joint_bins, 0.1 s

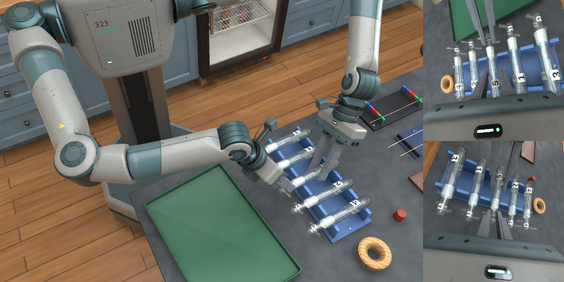R joints 79 -3 -78 77 -107 64 -25, 633 282 70, 16 55 -82, 94 15 29, 17. L joints -48 120 25 103 -52 33 -76, 624 384 60, 32 -42 -85, -95 -11 -30, 29. Torso joints 658. Camera 998 -59 904, -55 20 -81, 35 94 -1

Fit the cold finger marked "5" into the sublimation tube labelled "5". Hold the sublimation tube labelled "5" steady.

128 127 128 127 128 128 128 0 128 129 128 128 128 128 128 1 128
